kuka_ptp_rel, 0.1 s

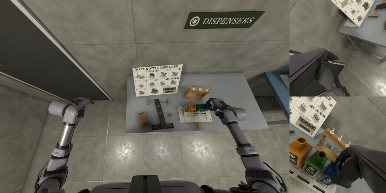R joints -14 49 92 48 -39 2, 418 -543 141, 1 1 -100, 100 0 1, 35, tips 15 22 124, 23 71 125, 5 73 125, -12 42 59, -27 38 54. L joints -6 35 122 29 -88 -2, 394 404 240, -22 22 -95, -92 26 28, 96, tips 15 12 123, 26 -105 124, 5 -106 125, -16 -106 122, -40 -102 103. Torso joints 729. Base. Camera 216 -2 917, 36 -1 -93, -3 -100 0

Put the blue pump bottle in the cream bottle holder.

R: GRIP(37.7)
R: SET_thumb({thumb_x 0.1, thumb_y 1.9, thumb_z 0.1})
R: SET_middle({middle_x 0.0, middle_y -1.7, middle_z 0.0})
R: SET_ring({ring_x 0.1, ring_y -0.4, ring_z 1.9})
R: SET_little({little_x -0.2, little_y 0.5, little_z 1.1})
